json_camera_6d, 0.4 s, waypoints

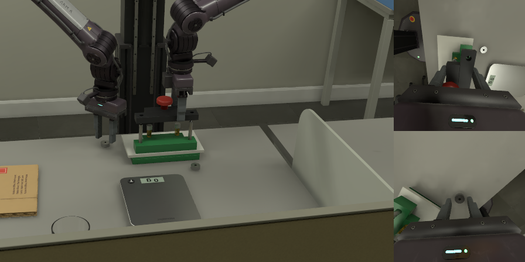R -259 14 1862, -7 89 46, -86 -28 42, 37. L -52 -54 1801, -6 88 46, 26 46 -85, 59. Base. Camera 917, 7 -89 -46
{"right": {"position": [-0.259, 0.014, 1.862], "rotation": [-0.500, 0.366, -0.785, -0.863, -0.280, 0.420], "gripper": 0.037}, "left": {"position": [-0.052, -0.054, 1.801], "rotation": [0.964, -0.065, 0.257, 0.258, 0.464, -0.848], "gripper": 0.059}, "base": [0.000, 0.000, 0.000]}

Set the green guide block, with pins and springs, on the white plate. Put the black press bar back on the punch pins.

{"right": {"position": [-0.259, 0.014, 1.862], "rotation": [-0.500, 0.366, -0.785, -0.864, -0.280, 0.420], "gripper": 0.037}, "left": {"position": [-0.054, -0.041, 1.808], "rotation": [0.964, -0.063, 0.258, 0.257, 0.462, -0.849], "gripper": 0.049}, "base": [0.000, 0.000, 0.000]}
